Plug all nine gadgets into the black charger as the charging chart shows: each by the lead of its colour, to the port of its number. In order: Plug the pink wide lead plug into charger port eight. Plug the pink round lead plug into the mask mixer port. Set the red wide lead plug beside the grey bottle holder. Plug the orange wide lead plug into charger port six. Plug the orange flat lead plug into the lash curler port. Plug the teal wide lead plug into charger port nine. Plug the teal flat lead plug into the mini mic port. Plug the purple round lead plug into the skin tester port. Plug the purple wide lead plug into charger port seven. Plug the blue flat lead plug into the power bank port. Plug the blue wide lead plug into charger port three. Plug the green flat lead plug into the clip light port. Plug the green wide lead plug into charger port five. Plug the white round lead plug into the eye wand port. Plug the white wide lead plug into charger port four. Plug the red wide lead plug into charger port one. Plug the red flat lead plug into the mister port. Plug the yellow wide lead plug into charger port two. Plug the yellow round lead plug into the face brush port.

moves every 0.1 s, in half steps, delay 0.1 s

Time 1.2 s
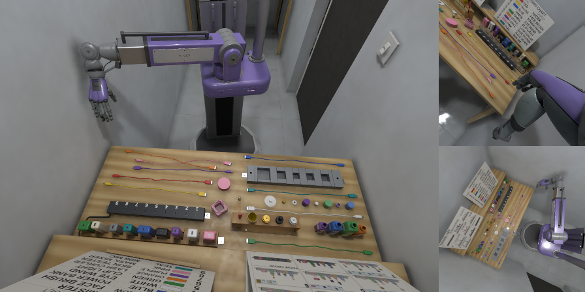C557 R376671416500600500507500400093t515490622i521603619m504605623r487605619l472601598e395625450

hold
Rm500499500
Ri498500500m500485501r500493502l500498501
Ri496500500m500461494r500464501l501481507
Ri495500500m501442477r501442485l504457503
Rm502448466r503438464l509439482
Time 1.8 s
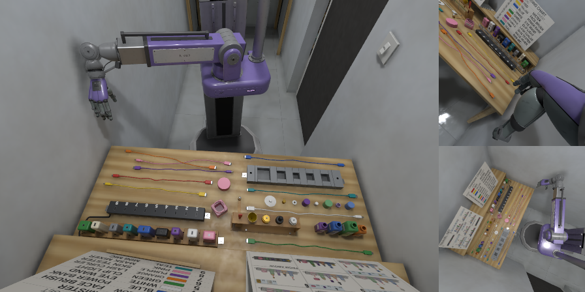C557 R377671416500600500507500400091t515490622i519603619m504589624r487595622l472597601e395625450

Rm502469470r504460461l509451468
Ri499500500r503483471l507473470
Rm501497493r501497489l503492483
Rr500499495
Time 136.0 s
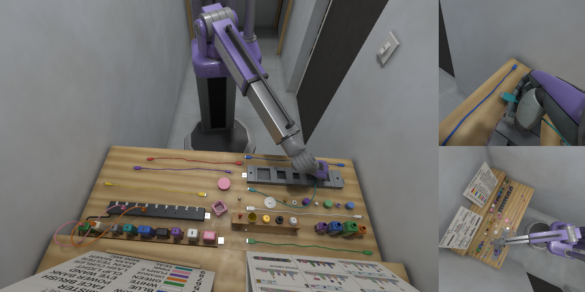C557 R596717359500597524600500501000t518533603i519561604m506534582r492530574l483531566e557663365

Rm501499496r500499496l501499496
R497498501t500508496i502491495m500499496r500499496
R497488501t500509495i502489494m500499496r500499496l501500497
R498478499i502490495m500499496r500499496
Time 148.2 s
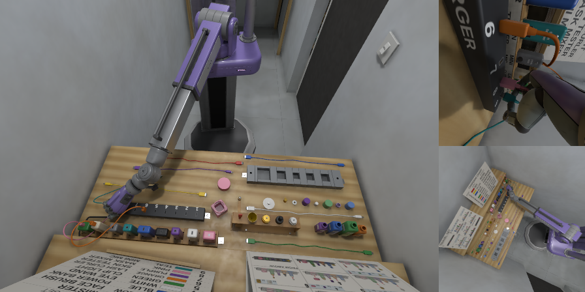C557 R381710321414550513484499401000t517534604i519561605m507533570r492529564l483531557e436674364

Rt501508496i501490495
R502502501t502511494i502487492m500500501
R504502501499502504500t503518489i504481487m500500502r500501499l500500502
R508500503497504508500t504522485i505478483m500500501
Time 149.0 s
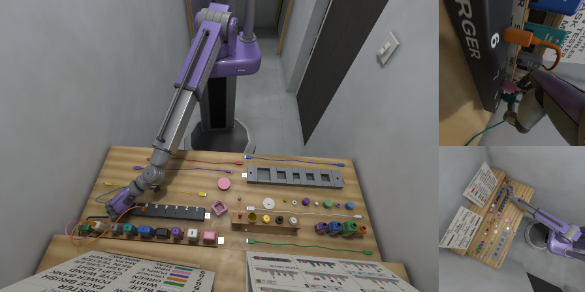C557 R383710321412546515481496402000t516534604i519560603m507533571r492529564l483531557e439676363

R499510502500502500500
R499510504500504500500
R499510504
hold
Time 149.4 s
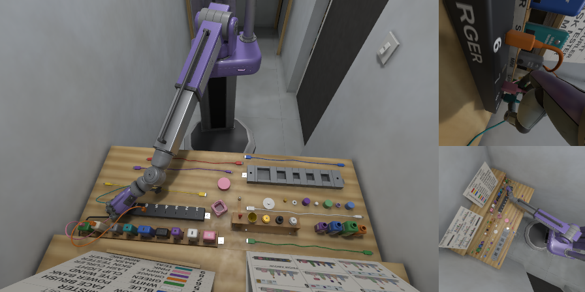C557 R383711321412546516479495402000t515535604i519560604m507533570r492529564l483531557e439677362

hold
R499508502501498498500
R499508502501496498500
R499508502501496498500
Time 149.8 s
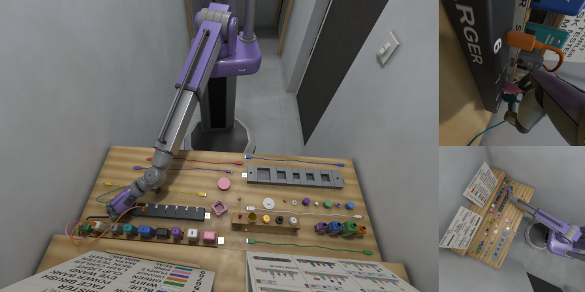C557 R383711321413546516479495402000t515535604i519560604m507533570r492529564l483531557e439677362

hold
R497508501501504498500
R497508501501512498500
R499508502502510501500
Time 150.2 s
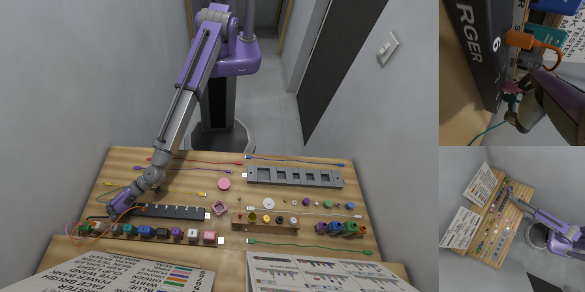C557 R383711321413547515480495402000t515535604i519560604m507533570r492529564l483531557e439677362

R499506502502502501500
R499506504500490500500
R499506504500482500500
R499506504502490501500
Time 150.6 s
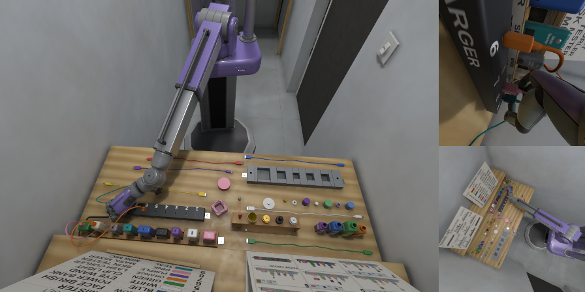C557 R383711321414547518477495403000t515535604i519560604m507533570r492529564l483531557e439677362

R499506504502504501500
R499506502500508500500
hold
hold
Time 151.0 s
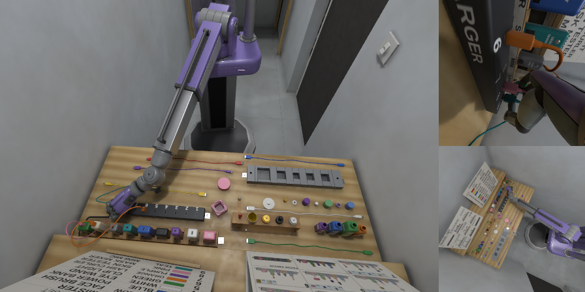C557 R383711321413547516479495402000t516535604i519560604m507533570r492529564l483531557e439677362

R497508503
R497510503501500498500
R497512503
R497514503
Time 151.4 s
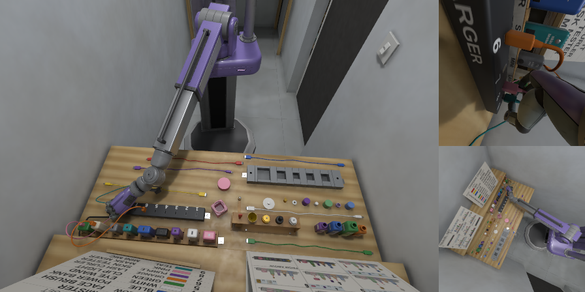C557 R383711321413547516479495402000t515535604i519560604m507533570r492529564l483531557e439677362

R497514503501500498500
R497516503
hold
hold
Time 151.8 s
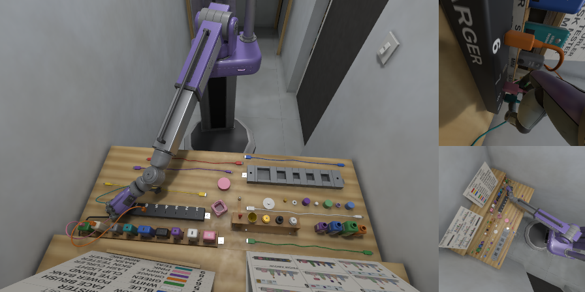C557 R383712321414548516479495402000t514535604i519560604m507533570r492529564l483531557e439677362

hold
hold
R497514503
hold
R497516503
R496516505501498498500
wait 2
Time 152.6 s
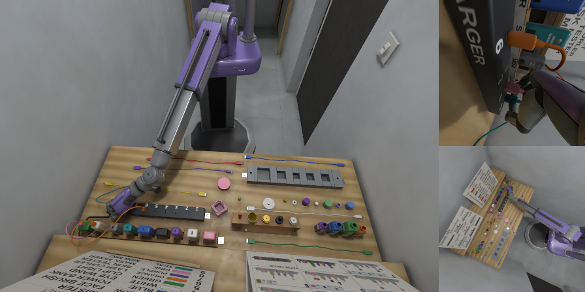C557 R383713321414549515479495402000t514535604i519560604m507533570r492529564l483531557e438677362

hold
R499504504
R499498502500500500500
R501494503
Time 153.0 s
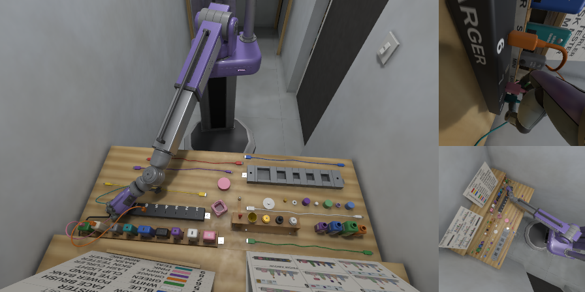C557 R383713321414550515480495402000t514535604i519560604m507533570r492529564l483531557e438677363

R501494503t506522486i505478484
Rt504516490i503484490m500500504r500500502l500500502
Rt502503497i500498498m500502509r500499506l500501509
Rt501493499i498508501m499503513r499501511l500501509
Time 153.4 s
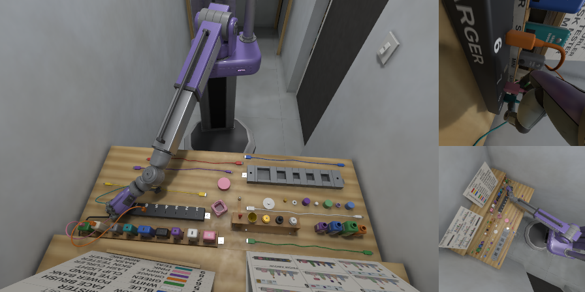C557 R383712321414550515480495402000t516535605i519560604m507533572r492529565l482531558e438677363

Rt500491500i498509501m499502507r499501507l500501511
Rt501490501i499509501m500501503r500501504l500501507
Rt501495501i500504501m500501503r500501503
Rt501499500i500501500r500501503
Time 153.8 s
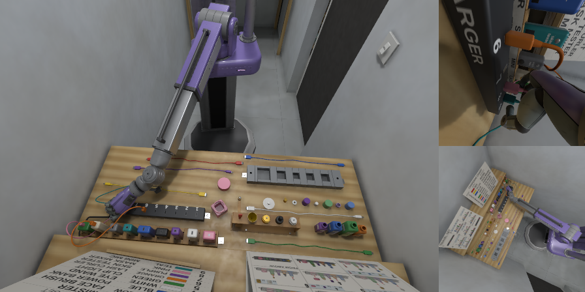C557 R383712321414549515480495402011t517526604i517570605m507535581r492530575l482532569e439677363

R500496500i500499500
R506488500m500501503
R515478499
R524464497
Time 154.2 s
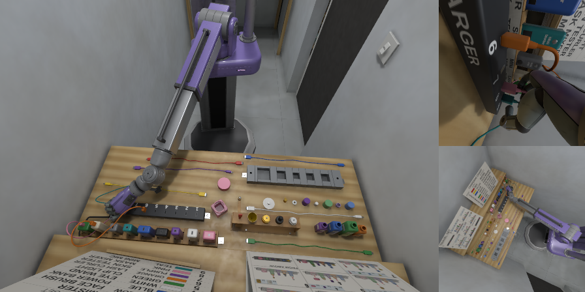C557 R384711321414549515480495402012t517526604i517570605m506536585r491531578l482532570e439676363

R529456495
R520470496
hold
R499498502
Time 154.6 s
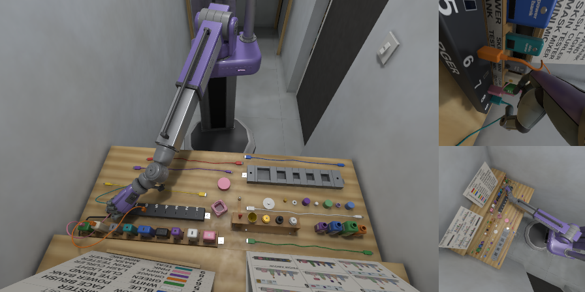C557 R388704320414549515480495402012t517526604i517570605m507536586r491531578l482532570e443670362

hold
hold
hold
hold
R523488508499498496500
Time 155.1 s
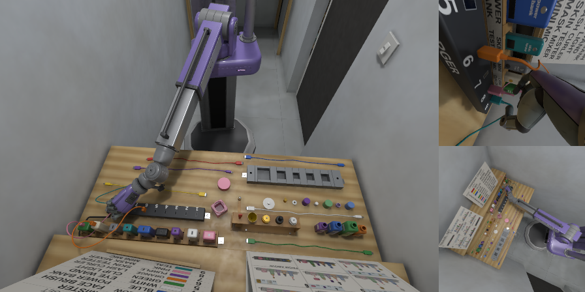C557 R388704320414549515480495402012t517526604i517570605m507536586r491531578l482532570e443670362

R547478516499498489500
R570470530497498472500
R582470540493496451500
R579472541492494441500
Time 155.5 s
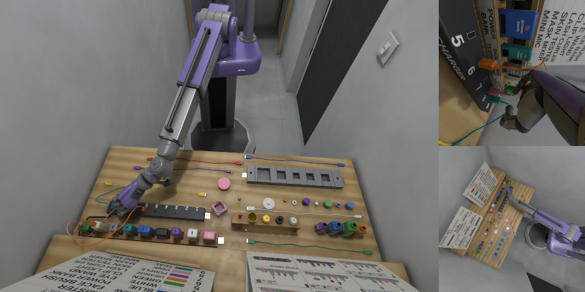C557 R395701322418555514480496402012t517526604i517570605m507536586r491531578l482532570e449663367

R571478540492494436500
R565484539492494436500
R561486537492494436500
R559488539492494434500
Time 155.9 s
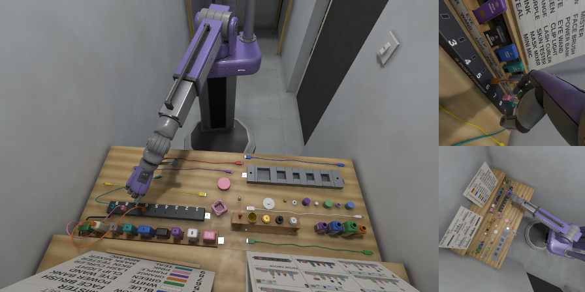C557 R415697331452588507484499401012t517526604i517570605m507536586r491531578l482532570e449648379

R560490541492494434500
R565494545492494434500
R573496547491494438500
R584498553494496449500
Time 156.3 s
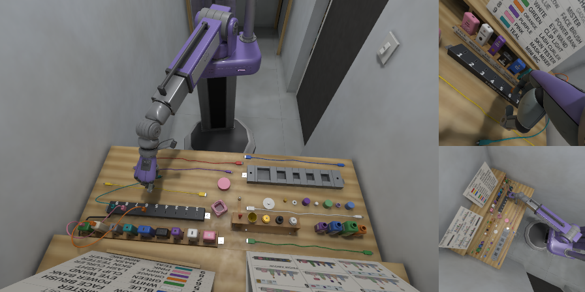C557 R430696340496600501488500401012t517526604i517570605m507536586r491531578l482532570e442642390

R587500554497498463500
R573504546498498480500
R551506532
R524504516
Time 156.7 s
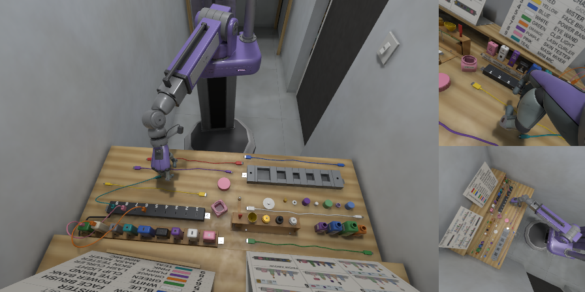C557 R448696350523597497490500400012t517526604i517570605m507536586r491531578l482532570e447644402

R506502506
R499500502501500498500
hold
B500499500
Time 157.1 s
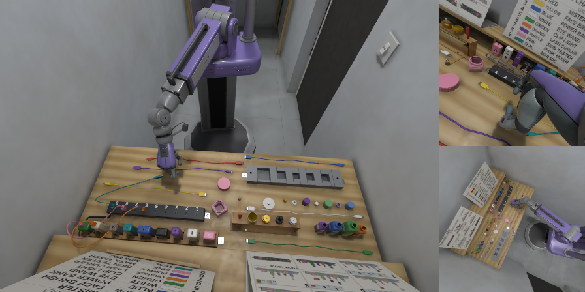C557 R451697353524597497490500400012t517526604i517570605m507536586r491531578l482532570e449644404

B498491500
B493478500
B489465500
B487456500
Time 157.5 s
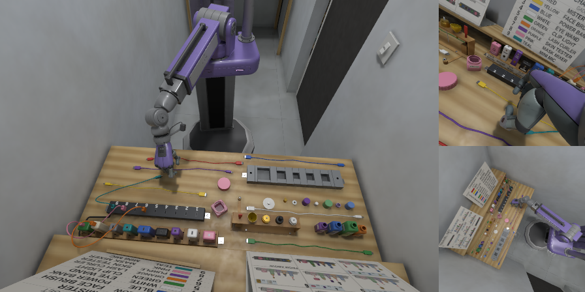C557 R447697353524597498490500400012t517526604i517570605m507536586r491531578l482532570e444644405

R497500501 B487453500
B488458500
B491468500
B495483500
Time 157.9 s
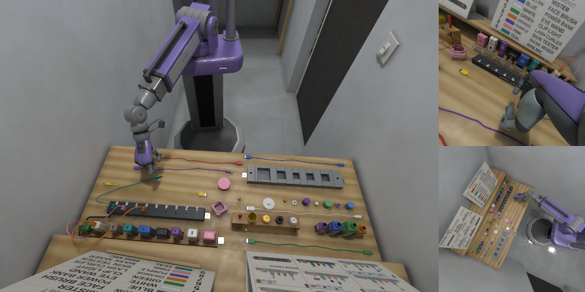C557 R426697358524597497490500400012t517526604i517570605m507536586r491531578l482532570e425644409

hold
hold
hold
hold
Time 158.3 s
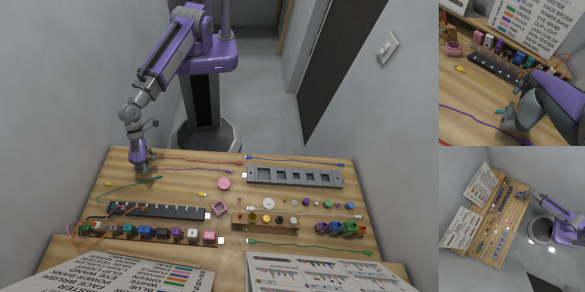C557 R423697359524597497490500400012t517526604i517570605m507536586r491531578l482532570e420644410

hold
hold
R500502500
R496516499499494496500t500504500i500496500
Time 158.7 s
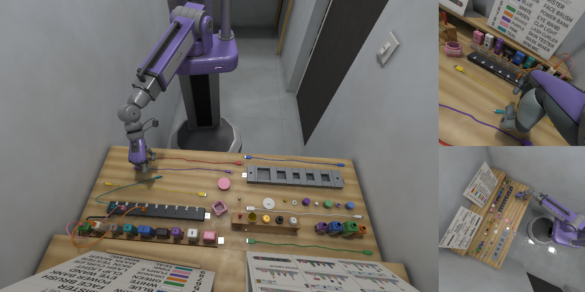C557 R423697359524597497490500400012t517526604i517570605m507536586r491531578l482532570e420644410

R493532496501486490500t500505498i501495498m500500499r500500499
R490546492502474482500t500501500i500499500m500500501r500501500
R492552493502464475500t500500499i500499500r499500500
R491556495501460471500t500505498i501493497m500499498r500499497l501500499
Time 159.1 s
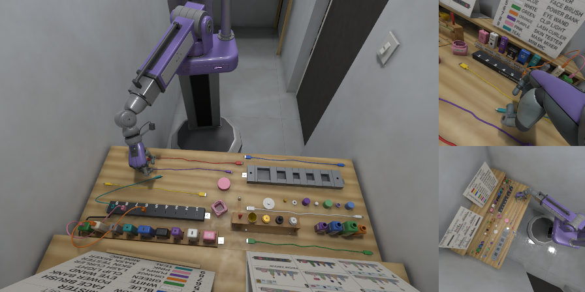C557 R422703358531595501501501400006t517529603i518566604m507536586r491531578l482532570e414651407

R494556498503464473500t500499500i500499500m499500500r500499500l500500501
R496550499502476482500t500501500i500498499
R498540499501488492500t500498502i499504502m500501501r500500501
R499522502
